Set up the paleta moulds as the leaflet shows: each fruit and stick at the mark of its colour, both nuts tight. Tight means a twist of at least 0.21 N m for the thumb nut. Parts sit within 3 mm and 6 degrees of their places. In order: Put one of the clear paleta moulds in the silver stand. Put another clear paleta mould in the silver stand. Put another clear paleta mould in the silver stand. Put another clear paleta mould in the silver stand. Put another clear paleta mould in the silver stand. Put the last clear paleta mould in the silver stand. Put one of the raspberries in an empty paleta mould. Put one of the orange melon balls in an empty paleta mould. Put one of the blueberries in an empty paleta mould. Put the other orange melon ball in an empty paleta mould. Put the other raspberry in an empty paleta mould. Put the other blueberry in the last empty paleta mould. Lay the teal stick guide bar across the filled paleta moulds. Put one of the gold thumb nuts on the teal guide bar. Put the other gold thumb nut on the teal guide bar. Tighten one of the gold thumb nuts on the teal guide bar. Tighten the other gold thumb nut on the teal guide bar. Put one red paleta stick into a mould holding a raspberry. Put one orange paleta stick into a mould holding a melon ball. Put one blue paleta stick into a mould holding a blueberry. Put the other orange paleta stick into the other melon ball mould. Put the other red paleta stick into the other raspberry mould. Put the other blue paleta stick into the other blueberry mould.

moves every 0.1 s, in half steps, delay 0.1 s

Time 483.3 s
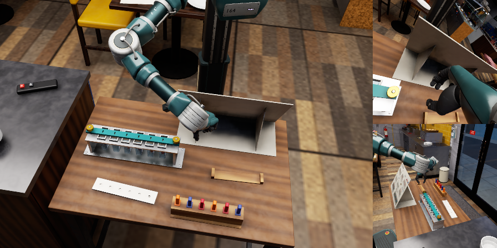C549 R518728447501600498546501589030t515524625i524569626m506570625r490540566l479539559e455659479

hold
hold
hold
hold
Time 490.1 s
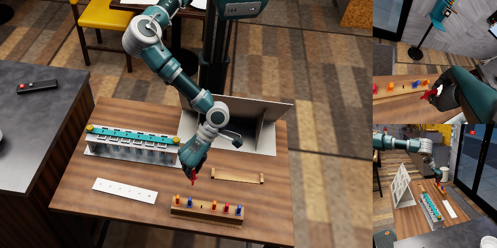C549 R512727408502600498417501444002t515535624i515561625m507544565r491541557l479540552e471639464

R471486557500600500500e513514495
R472486559500600500500
R472488559503598501500m500501499r500501499l500501499
R470490559503598501500
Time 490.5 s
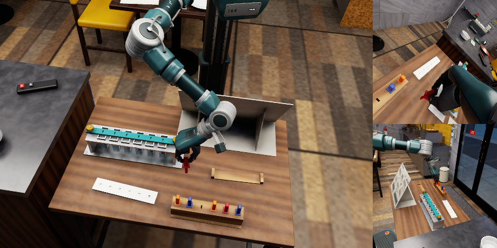C549 R505725419502600497400502509003t515535624i515561625m507545563r490542556l478541551e471642464

R472488559503600501500
R470488559502600499500
R471490557500598500500
R469492557501598502500
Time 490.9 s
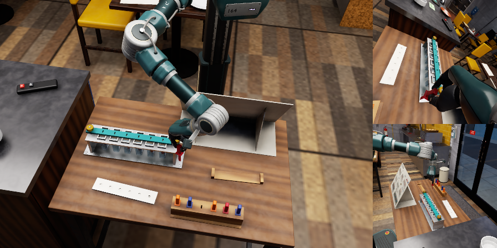C549 R499723429501600498423503564003t515535624i515561625m507545562r490542556l478542551e468644467

R470490559502600499500
R470492559502600499500
R468494564500592500500
R463496570500582500500e425490565
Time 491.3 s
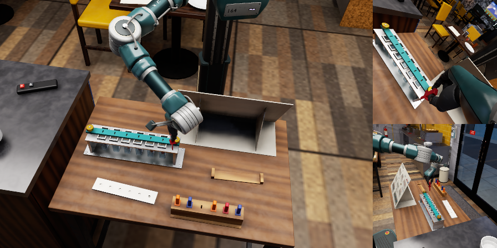C549 R493721440500600498481502598003t515535624i515561625m507545562r490542556l478542551e456646474

R466502567502560499500
R474510554502534499500
R488514532502514499500
R496506512
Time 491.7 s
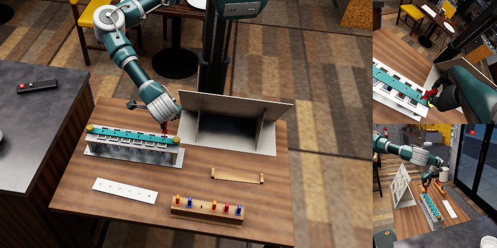C549 R486722451499600499517502599003t515535624i515561625m507545562r490542556l478542551e443644486

hold
hold
hold
hold
R499500503502500499500
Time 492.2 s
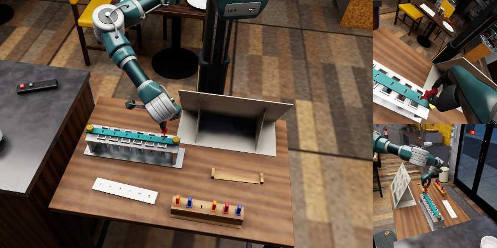C549 R486722452500600499518501598003t515535624i515561625m507545562r490542556l478542551e442644487

R496502499504500499500
R493504498506500498500
R494506500
R499506503
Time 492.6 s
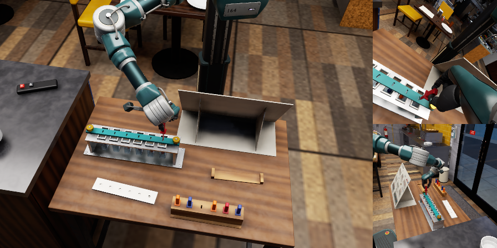C549 R484723451501600502518498598003t515535624i515561625m507545562r490542556l478542551e443645487

R501504502
R501504502
R501504502
R501506504
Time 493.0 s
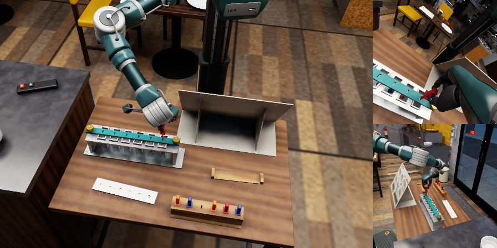C549 R484724451501600502518498598003t515535624i515561625m507545562r490542556l478542551e443645487

R503506503
R503508503
R503508503
R501506504
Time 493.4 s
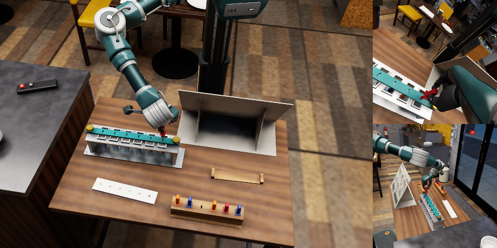C549 R484726451501600502518498598003t515535624i515561625m507545562r490542556l478542551e443646486

hold
hold
R501516502
R501534502
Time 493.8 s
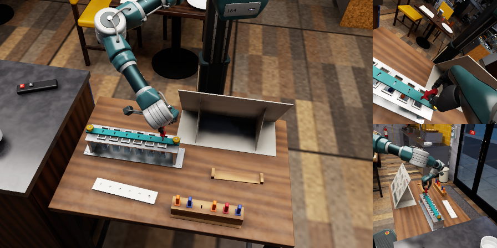C549 R484728451501600502518498598003t515535624i515561625m507545562r490542556l478542551e444646486

R503544501
R503538501
R501524504500500500500
R501508504
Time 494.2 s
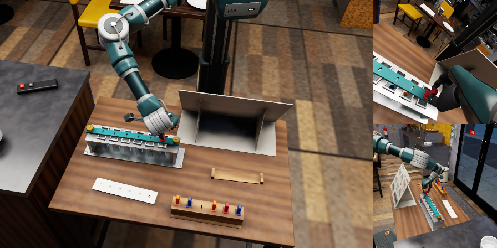C549 R484736451501600502518498598003t515535624i515561625m507545562r490542556l478542551e446650485

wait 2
Rt501505499i501495499
R503498501500498500500t501500500i500499500
Rt500499500i500501500
R501494504t500498500i500502500
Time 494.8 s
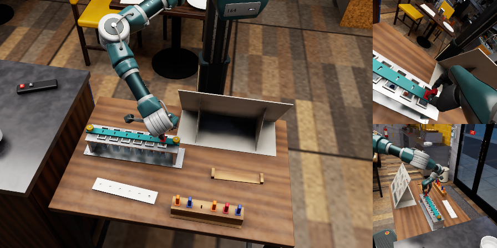C549 R484736451501600502517497599005t516533624i515562625m507545562r490542556l478542551e446650485

R501476504t500498500i500502500
R502454499500498500500t500498500i500503500
R507442485500484500500t500491500i500508500m500499504r500500503l500499503
R511446471498466501500t500490500m500499506r500499503
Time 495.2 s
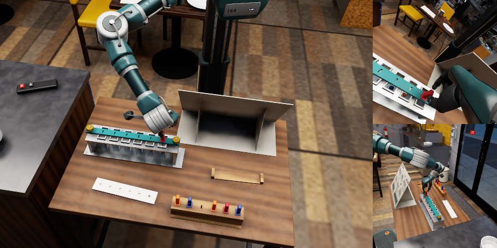C549 R484728450501600502513498599011t515530624i515567625m507545563r490542557l478542551e445647485

R516464456498442501500m499500506r500498507l501498506
R517484447498424501500m499500506r500499505l500499503
R519498445501410502500m500499505r500500504e560494447
R517502447499404503500m500499504r500500502l500500502e555492453
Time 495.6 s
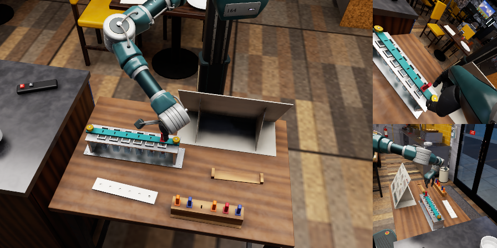C549 R487724441500600501473499596021t515522624i515572625m506544571r490540563l478540556e451646478

R516506450498402501500m500500502r500500502e545492465
R516510450498402501500m500500502r500500502e536492475
R514512450498402501500m500500501l501500501e529490479
R516514450498402501500l501500501
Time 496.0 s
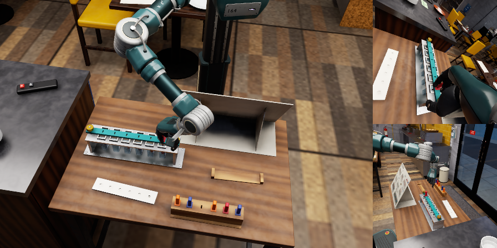C549 R491725429499600499413500550021t515522624i516572625m506543574r490540565l478540558e462644470

R516516450499402498500
R516516450499400498500l500499501
R514518450499400498500
R514518450497402499500
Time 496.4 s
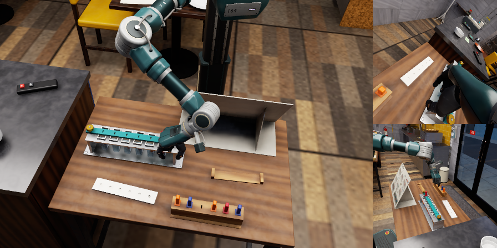C549 R494729418500600499401500483021t515522624i516572625m506543574r490540566l479539559e462642469

R516518450497402499500
R516518450500402500500
R514520450500402500500e477490514
R514522450499402498500e479490514
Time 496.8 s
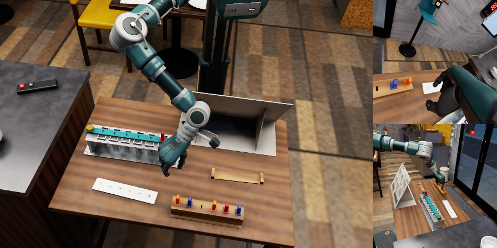C549 R496732409501600499428500431021t515522624i516572625m506543574r490540566l479539559e459640471

R516526448499410498500
R517530445499422498500
R515534452499446498500
R513532464497472499500
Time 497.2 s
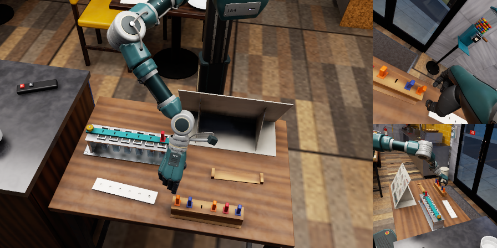C549 R500737397501600500478500402021t515522624i516572625m506543574r490540566l479539559e458640472

R507522483497490499500
hold
hold
hold
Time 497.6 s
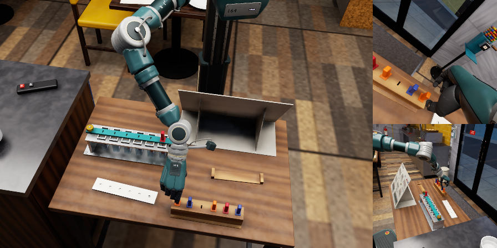C549 R501741394502600499486499401021t515522624i516572625m506543574r490540566l479539559e461642470

hold
hold
R503516501t500505500i500495500
R503532501
R503540503i500495500
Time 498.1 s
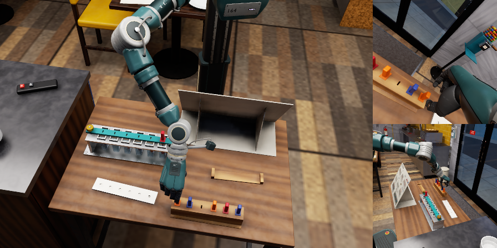C549 R500743394502600499486499401017t515524624i516569625m506543574r490540566l479539559e462645470

R503534503500500500500t500504500i500495500
R501520504i500495500
Rt500504500i500495500
Rt499504500i500495500
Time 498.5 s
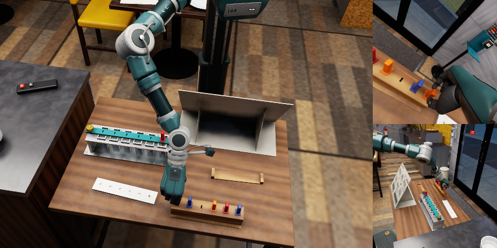C549 R501749394502600499486499401010t516529624i516563626m506543574r490540566l479539559e464648469

Rt499504500i500495500
Rt499504500i500494500
Rt500502499i500497499
Rt501506498i501494497m500500499r500500499l500500499
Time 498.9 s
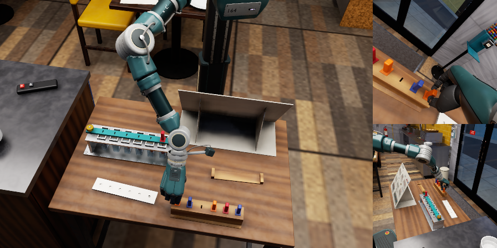C549 R501749394502600499486499401005t515531625i515560626m506543574r490540566l479539559e464648469

R501496504t502511497i502490496m500500497r500500497l501500497
R501476504i502489496
R503450501t501511497m500500497r500500497l501501497
R503432501m500500497r500500497l501501497
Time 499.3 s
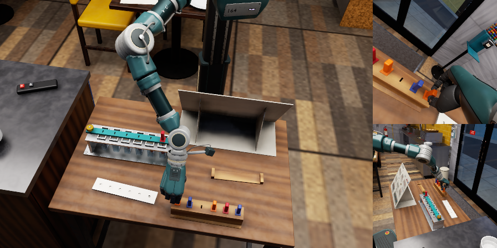C549 R501746394502600499486499401004t515532624i516558625m506544572r490540563l479539557e462645470

R501428508500502500500m500500497
R492436526500516500500m500500497r500500497l500500498e476460511
R486450543500534500500e474472516
R479464554502560499500m500500497r500501497l500500498e481486513
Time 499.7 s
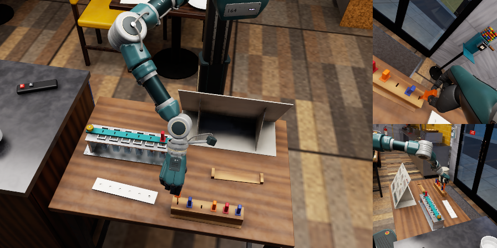C549 R500734395502600498482499402004t515532624i516558625m506544568r490540560l479540554e458638472

R478474559502580499500e495498504
R480480558503592501500m500500497l500501499e512504492
R481484555503596501500m500500497r499501499l500501499e522504484
R481484553501598502500
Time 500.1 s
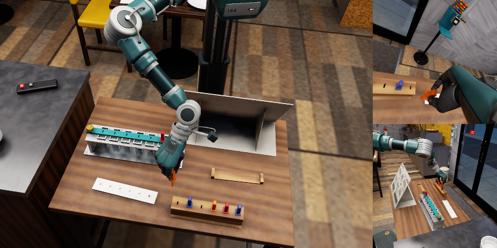C549 R495728407502600499430501428004t515532624i516558625m507544565r490541557l479540552e457637472

R479484556501598502500
R480486558503598501500t502511497m500501499r500501499l500501499
R479486556503600501500
R479488556503600501500
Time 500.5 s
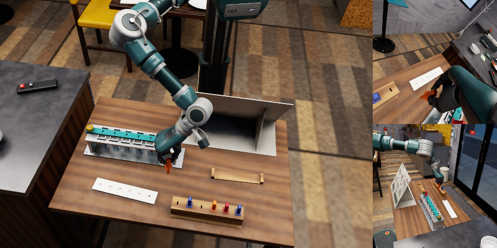C549 R490725418502600498401502488004t515532624i516558625m507545563r490542556l478541551e460639471

R479488556500598500500
R478490557502598499500
R478490557502600499500
R480490558502600499500
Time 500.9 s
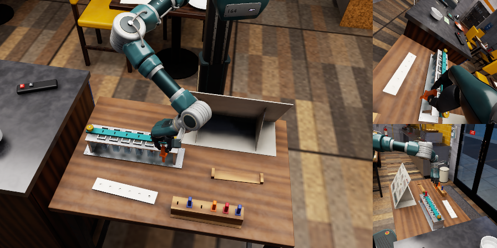C549 R485723429501600498416502554004t515532624i516558625m507545562r490543556l478542551e457642473

R480490558502600499500e467504526
R478490559502598499500
R478492559500596500500
R476494564500590500500
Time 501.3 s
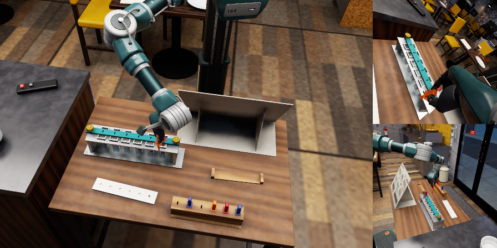C549 R480721440501600498469502595004t515532624i516558625m507545562r490543556l478542551e448642481

R475496566502578499500
R476504559502552499500
R483514548502528499500
R493512528
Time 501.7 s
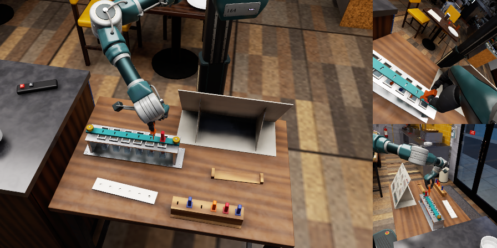C549 R475721452500600498515501599004t515532624i516558625m507545562r490543556l478542551e438642492

hold
hold
hold
R497500503497502499500
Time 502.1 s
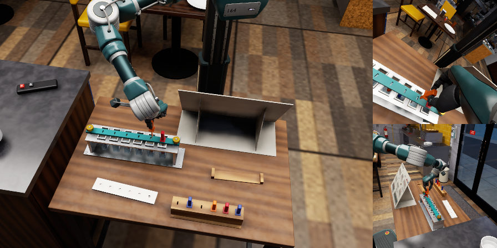C549 R474722453501600499517501599004t515532624i516558625m507545562r490543556l478542551e438642493

R492502503
R492504501
R498504501
R503506501
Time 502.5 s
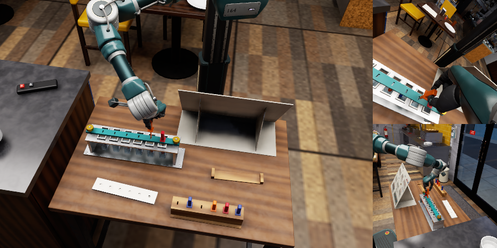C549 R473723453501600498518502598004t515532624i516558625m507545562r490543556l478542551e437642493

hold
R501504502
R501504502
R501508504
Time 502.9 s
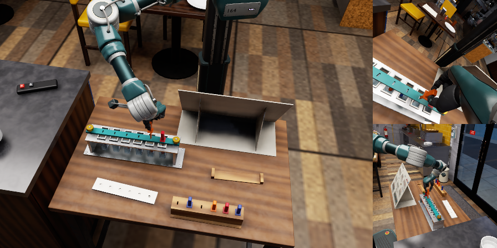C549 R473724453501600498518502598004t515532624i516558625m507545562r490543556l478542551e437642493

R503510503498500501500
R503510503
hold
hold
